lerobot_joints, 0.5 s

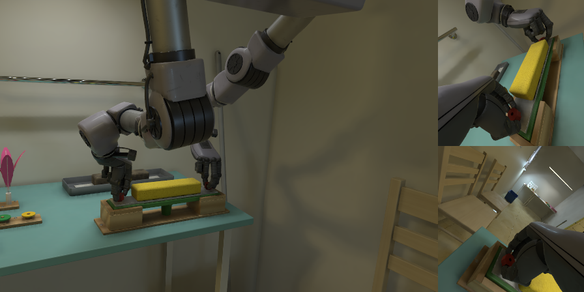R joints 37 -13 27 0 -105 -169, 417 -144 90, -7 5 -100, -100 0 7, 23, tips 15 28 124, 22 65 126, 5 65 125, -11 40 66, -27 38 59. L joints -8 -10 95 18 -56 -52, 416 136 91, 9 0 -100, -76 64 -7, 23, tips 15 -27 125, 22 -65 126, 5 -65 126, -11 -40 66, -27 -38 59. Torso joints 631. Base. Camera -503 423 431, 82 -53 -20, -53 -85 7
{"right_j1.pos": 37.0, "right_j2.pos": -13.2, "right_j3.pos": 27.3, "right_j4.pos": -0.3, "right_j5.pos": -105.1, "right_j6.pos": -168.8, "right_grip.pos": 23, "right_thumb_x.pos": 15.2, "right_thumb_y.pos": 27.7, "right_thumb_z.pos": 124.3, "right_index_x.pos": 22.1, "right_index_y.pos": 65.3, "right_index_z.pos": 125.7, "right_middle_x.pos": 5.0, "right_middle_y.pos": 65.1, "right_middle_z.pos": 125.4, "right_ring_x.pos": -11.3, "right_ring_y.pos": 40.3, "right_ring_z.pos": 65.9, "right_little_x.pos": -27.1, "right_little_y.pos": 37.9, "right_little_z.pos": 59.1, "left_j1.pos": -7.9, "left_j2.pos": -10.4, "left_j3.pos": 95.1, "left_j4.pos": 18.4, "left_j5.pos": -55.8, "left_j6.pos": -51.8, "left_grip.pos": 24, "left_thumb_x.pos": 14.8, "left_thumb_y.pos": -27.1, "left_thumb_z.pos": 124.6, "left_index_x.pos": 22.1, "left_index_y.pos": -65.4, "left_index_z.pos": 125.7, "left_middle_x.pos": 5.0, "left_middle_y.pos": -65.2, "left_middle_z.pos": 125.7, "left_ring_x.pos": -11.3, "left_ring_y.pos": -40.0, "left_ring_z.pos": 66.1, "left_little_x.pos": -27.1, "left_little_y.pos": -37.8, "left_little_z.pos": 59.5, "t1.pos": 630.9, "forward.pos": 0.0, "left.pos": 0.0, "turn_left.pos": 0.0}

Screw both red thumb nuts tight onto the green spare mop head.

{"right_j1.pos": 33.1, "right_j2.pos": -10.1, "right_j3.pos": 37.4, "right_j4.pos": 10.9, "right_j5.pos": -107.3, "right_j6.pos": -155.2, "right_grip.pos": 2, "right_thumb_x.pos": 19.3, "right_thumb_y.pos": 65.9, "right_thumb_z.pos": 106.5, "right_index_x.pos": 19.9, "right_index_y.pos": 43.6, "right_index_z.pos": 117.5, "right_middle_x.pos": 5.0, "right_middle_y.pos": 45.9, "right_middle_z.pos": 116.0, "right_ring_x.pos": -11.3, "right_ring_y.pos": 40.3, "right_ring_z.pos": 63.4, "right_little_x.pos": -27.1, "right_little_y.pos": 37.9, "right_little_z.pos": 57.1, "left_j1.pos": -3.7, "left_j2.pos": -5.7, "left_j3.pos": 92.8, "left_j4.pos": 29.9, "left_j5.pos": -66.3, "left_j6.pos": -66.2, "left_grip.pos": 2, "left_thumb_x.pos": 19.6, "left_thumb_y.pos": -65.9, "left_thumb_z.pos": 106.5, "left_index_x.pos": 20.4, "left_index_y.pos": -44.6, "left_index_z.pos": 117.5, "left_middle_x.pos": 5.0, "left_middle_y.pos": -45.5, "left_middle_z.pos": 116.4, "left_ring_x.pos": -11.3, "left_ring_y.pos": -40.0, "left_ring_z.pos": 63.1, "left_little_x.pos": -27.1, "left_little_y.pos": -37.8, "left_little_z.pos": 57.5, "t1.pos": 630.8, "forward.pos": 0.0, "left.pos": 0.0, "turn_left.pos": 0.0}
